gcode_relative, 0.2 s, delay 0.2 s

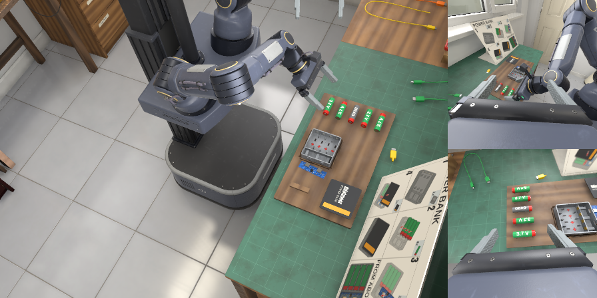R 480 1 84, 69 0 -72, 0 -100 0, 106. L 407 101 301, 33 -85 -42, -92 -38 4, 110. Base. Camera 750 -836 1270, -34 38 -86, 87 46 -15

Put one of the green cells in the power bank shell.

T1 G91 G1 X1.6 Y-0.5 Z-11.5 A0.1 B-0.3 C0.5 S77.8
